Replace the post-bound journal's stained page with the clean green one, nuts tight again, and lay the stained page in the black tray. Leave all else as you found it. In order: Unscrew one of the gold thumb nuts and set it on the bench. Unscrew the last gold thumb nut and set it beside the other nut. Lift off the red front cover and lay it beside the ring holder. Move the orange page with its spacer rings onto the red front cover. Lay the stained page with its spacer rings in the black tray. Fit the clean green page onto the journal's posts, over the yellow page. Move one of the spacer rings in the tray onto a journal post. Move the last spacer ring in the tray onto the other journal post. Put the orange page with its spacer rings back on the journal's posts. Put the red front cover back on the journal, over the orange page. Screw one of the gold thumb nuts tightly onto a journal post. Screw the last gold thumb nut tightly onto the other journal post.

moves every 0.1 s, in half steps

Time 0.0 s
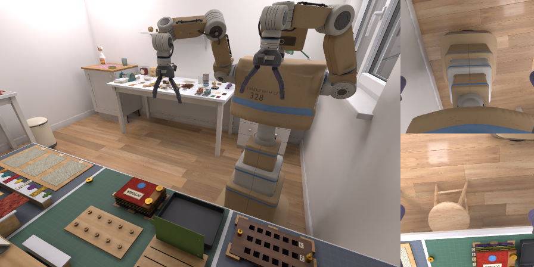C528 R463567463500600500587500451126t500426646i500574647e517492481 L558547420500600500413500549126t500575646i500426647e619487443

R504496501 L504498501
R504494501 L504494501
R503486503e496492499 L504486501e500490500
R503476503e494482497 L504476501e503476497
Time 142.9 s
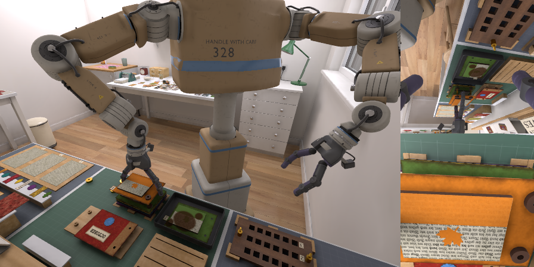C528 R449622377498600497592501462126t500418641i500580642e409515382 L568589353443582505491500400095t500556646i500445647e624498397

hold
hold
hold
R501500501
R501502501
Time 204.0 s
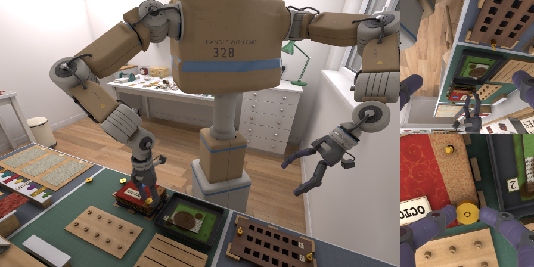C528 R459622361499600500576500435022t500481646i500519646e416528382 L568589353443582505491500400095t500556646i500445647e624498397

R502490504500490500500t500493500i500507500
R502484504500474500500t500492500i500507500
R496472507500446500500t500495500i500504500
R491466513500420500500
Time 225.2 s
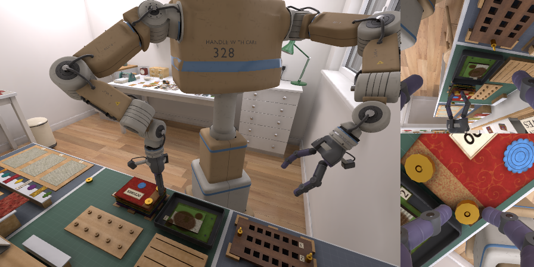C528 R466622376501600500454501589031t500475646i500523646e417527381 L568589353443582505491500400095t500556646i500445647e624498397

R501498501500386500500
R501498501500386500500
R500496503499384501500
R502496504499384501500
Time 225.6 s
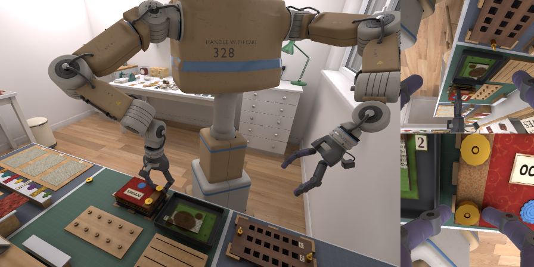C528 R465622376500600500403500523031t500475646i500523646e417526379 L568589353443582505491500400095t500556646i500445647e624498397

R503496503500386500500
R501498501500386500500
R501498501500398500500e507490487
R500498503500418500500
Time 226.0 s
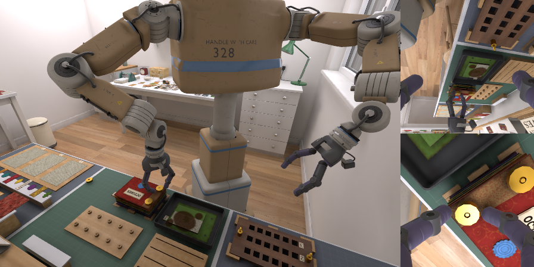C528 R466622376500600500413500451031t500475646i500523646e418524377 L568589353443582505491500400095t500556646i500445647e624498397

R501496501499454501500
R500496503499484501500
hold
hold
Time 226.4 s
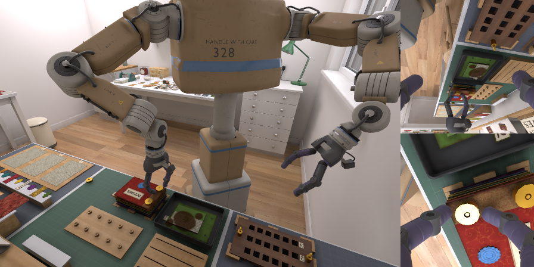C528 R466622376500600500431500428031t500475646i500523646e419524377 L568589353443582505491500400095t500556646i500445647e624498397

R501498501500502500500t500506499i500495500
R501498501500506500500
R502498504500510500500t500506500
R502498504500516500500t500504500i500495500
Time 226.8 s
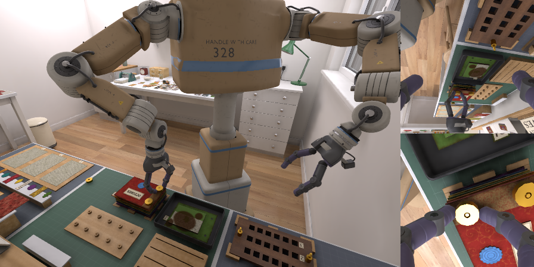C528 R466622376500600500428500431023t500480646i500520647e419524377 L568589353443582505491500400095t500556646i500445647e624498397

R500496503500534500500t500502499i500496498
R500496503500556500500t500506497i500489496
R501498501500582500500t500510496i500484494
R501498501500604500500
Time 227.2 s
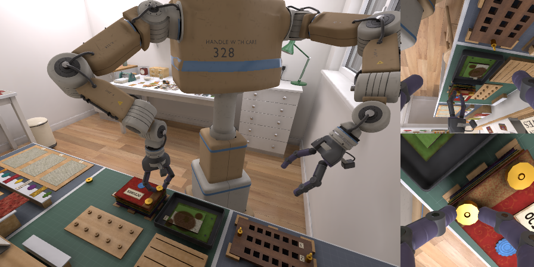C528 R466622376500600500406500465020t500482645i500518646e418525378 L568589353443582505491500400095t500556646i500445647e624498397

R503496503500612500500t500510497
R503496503500614500500
R501496501500614500500
R500496503500614500500
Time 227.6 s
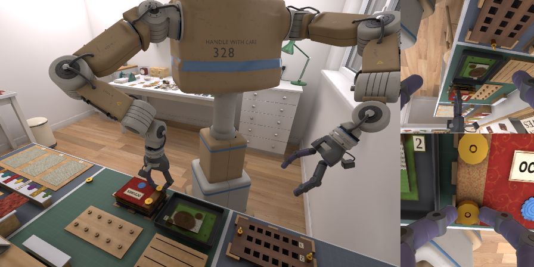C528 R466622376500600501407500537019t500482646i500518646e417527380 L568589353443582505491500400095t500556646i500445647e624498397

R502498504500616500500
R503498503500616500500
R501496501501614501500e503504500
R500496503501612501500
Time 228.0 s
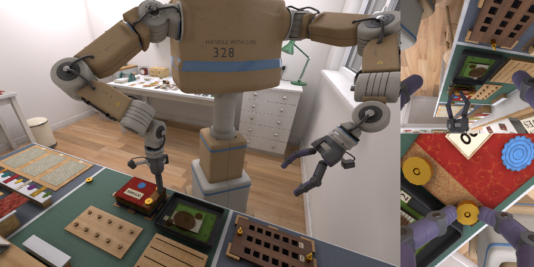C528 R466622376501600501478499598019t500482646i500518646e417528381 L568589353443582505491500400095t500556646i500445647e624498397

R503498503500614500500
R503498503500614500500
R500496503500612500500
R501496501500614500500
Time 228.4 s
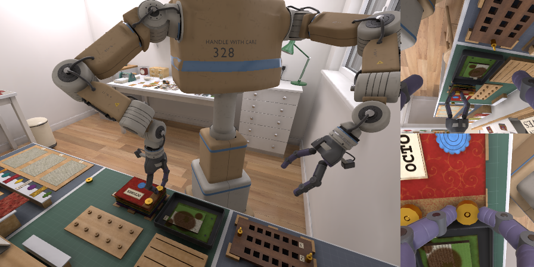C528 R466622376501600500559499581019t500482646i500518646e416529383 L568589353443582505491500400095t500556646i500445647e624498397

R503498503500616500500
R503498503501614501500
R501496501500614500500
R501496501500616500500
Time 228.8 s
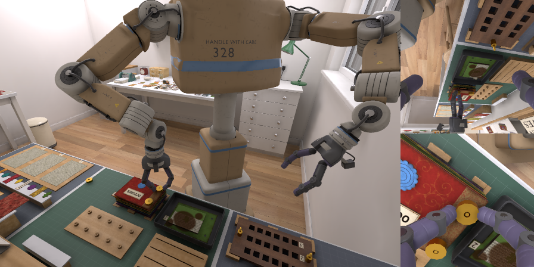C528 R466622376501600500598499519019t500482646i500517646e416531385 L568589353443582505491500400095t500556646i500445647e624498397

R501496501500614500500e501504501
R501498501500614500500
R501498501500614500500
R501496501500614500500
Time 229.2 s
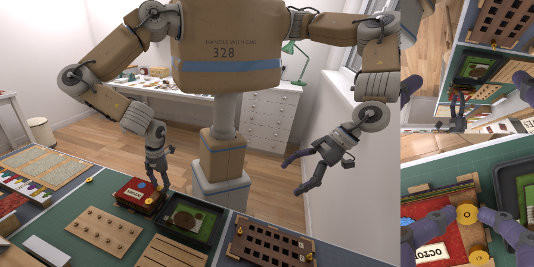C528 R466622376500600500570499429019t500482646i500517646e416533387 L568589353443582505491500400095t500556646i500445647e624498397

R501496501500612500500
R501498501500610500500
R501498501500598500500
R502496504500580500500
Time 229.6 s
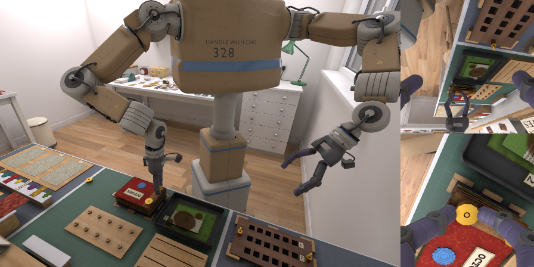C528 R466622376500600500498500400019t500482646i500517646e417535389 L568589353443582505491500400095t500556646i500445647e624498397

R502496504500550500500
hold
hold
hold
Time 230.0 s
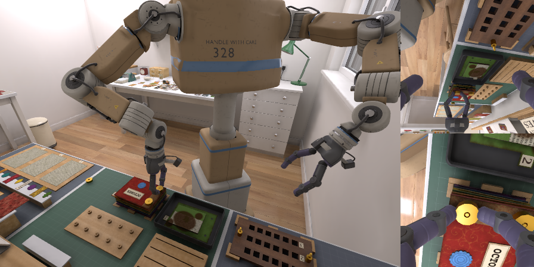C528 R466622376500600500476500403019t500482646i500517646e417535389 L568589353443582505491500400095t500556646i500445647e624498397

hold
hold
hold
hold
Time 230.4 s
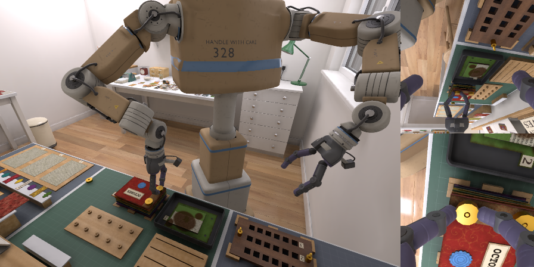C528 R466622376500600500477500403019t500482646i500517646e417535389 L568589353443582505491500400095t500556646i500445647e625498397

R502496504499496501500t500505498i500493498
R503496503499490501500t500501500i500499500
R503496503500472500500t500498500i500502500
R501496501500450500500t500496500i500504500
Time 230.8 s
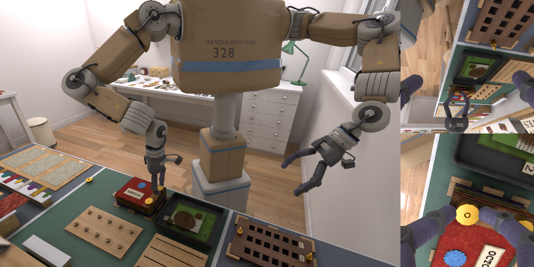C528 R466622376500600500492500400023t500480646i500520647e417535389 L568589353443582505491500400095t500556646i500445647e625498397

R500496503500422500500t500495500i500504500
R500498503500398500500
R501498501500388500500e502488483
R500496503501388501500
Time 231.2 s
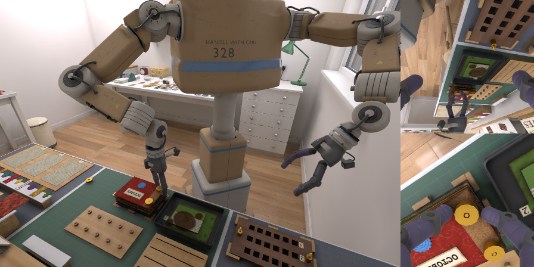C528 R466622376500600500554500416030t500476646i500523647e417534387 L568589353443582505491500400095t500556646i500445647e624498397

R500496503501388501500i500501500
R500498503500388500500
R501498501500386500500
R500496503500386500500
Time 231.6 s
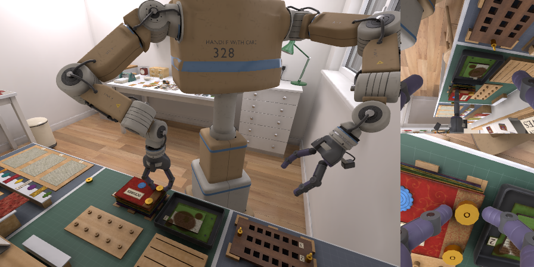C528 R466622376500600500600500496031t500476646i500523647e417532385 L568589353443582505491500400095t500556646i500445647e625498397

R501496501500384500500
R500498503500386500500
R501498501500388500500
R503496503499390501500
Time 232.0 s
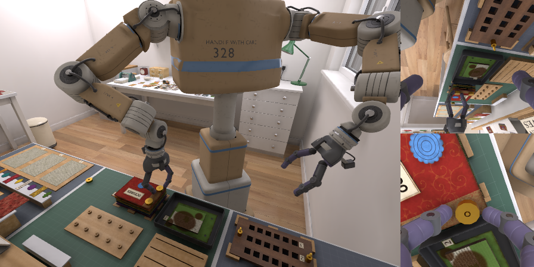C528 R466622376500600500577500564031t500476646i500524647e417531383 L568589353443582505491500400095t500556646i500445647e625498397

R502496504499386501500
R501496501500388500500
R500498503500386500500e504488487
R500498503500384500500
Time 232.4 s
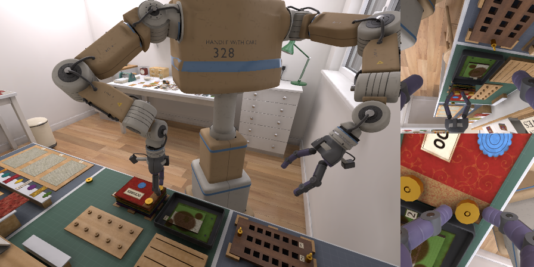C528 R466622376500600499491501600031t500476646i500524647e417529381 L568589353443582505491500400095t500556646i500445647e625498397

R500496503500386500500
R501496501500386500500
R500498503499388501500
R500498503499388501500
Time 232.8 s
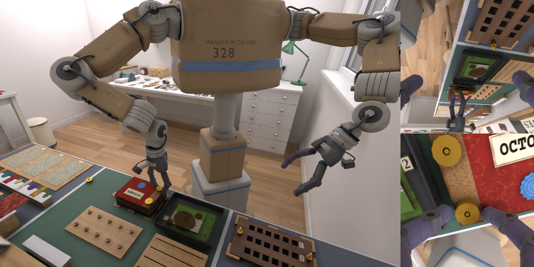C528 R466622376500600499418500558031t500476646i500524647e418527380 L568589353443582505491500400095t500556646i500445647e625498397

R501496501500388500500
R500496503501390501500
R500498503500402500500
R503498503500418500500
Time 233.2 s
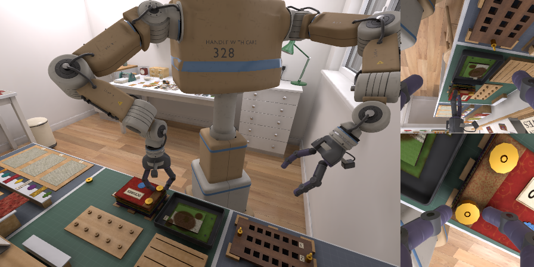C528 R466622376500600499401500484031t500476646i500524647e418526379 L568589353443582505491500400095t500556646i500445647e625498397

R501496501500454500500
hold
R500498503500498500500
hold
hold
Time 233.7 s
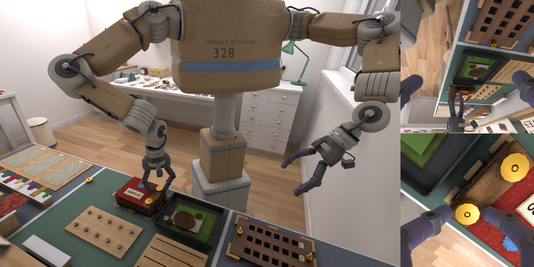C528 R466622376500600500404500471031t500476646i500524647e418525378 L568589353443582505491500400095t500556646i500445647e625498397

R501496501500502500500t500506500i500494500
R503496503500504500500
R503498503500508500500t500506500
R500498503500516500500t500502499i500496499
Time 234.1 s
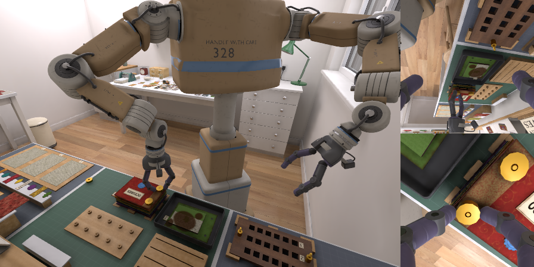C528 R466622376500600500404500473024t500480646i500521647e418526378 L568589353443582505491500400095t500556646i500445647e625498397

R500498503499534501500t500506497i500489496
R500498503499556501500t500511495i500482492
R501498501500582500500t500513495i500480492
R501496501499602499500
